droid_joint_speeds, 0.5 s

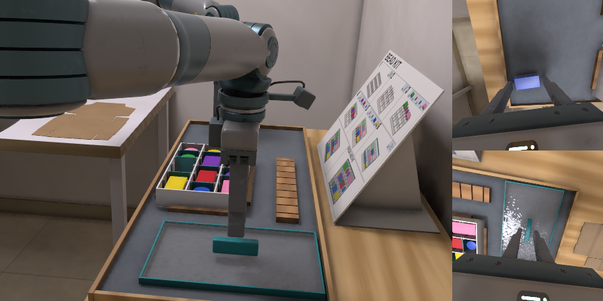R joints 98 33 -100 105 -85 83 -113, 589 -140 863, 0 0 -100, 6 -100 0, 32. L joints 115 77 -122 120 -89 80 -131, 463 458 837, 0 0 -100, 14 -99 0, 84. Torso joints 602. Camera 658 -803 1228, -13 93 -35, 99 15 4

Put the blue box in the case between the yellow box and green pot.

[0.00, 0.00, 0.00, 0.00, 0.00, 0.00, 0.00, 0.75, -0.01, 0.00, 0.00, 0.00, -0.01, -0.01, 0.00, 0.54, 0.000]
